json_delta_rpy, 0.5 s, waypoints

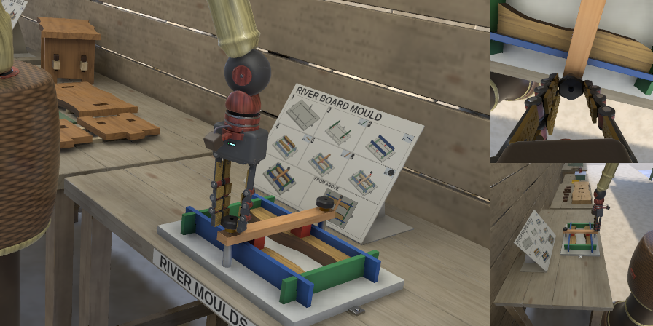R 327 -483 963, -1 0 -100, 23 -97 0, 37. Base. Camera -473 -1311 1464, 67 67 -32, 73 -67 10

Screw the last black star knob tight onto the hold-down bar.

{"arm": {"position": {"x": 0.9, "y": -1.0, "z": 0.2}, "rotation": {"roll": 0.0, "pitch": -0.4, "yaw": -64.4}, "grip": 0.19}, "base": {"forward": 0.0, "left": 0.1, "turn_left": 0.0}}
